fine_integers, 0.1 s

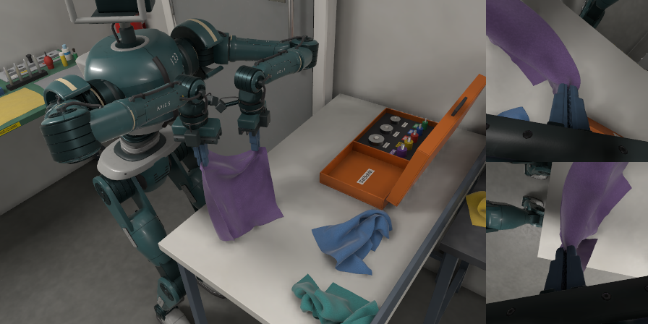R 298 -49 224, 0 0 -100, 89 45 0, 3. L 333 119 183, 0 1 -100, -36 93 1, 2. Base. Camera 968 -587 879, -55 56 -62, 76 64 -9
29810,-4882,22422,16504,26726,68,270,33334,11919,18350,5746,-30875,-144,231,0,0,0

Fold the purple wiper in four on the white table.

30196,-3492,24089,15563,27283,50,499,32827,13844,20773,7229,-30518,-121,435,5,-11,3
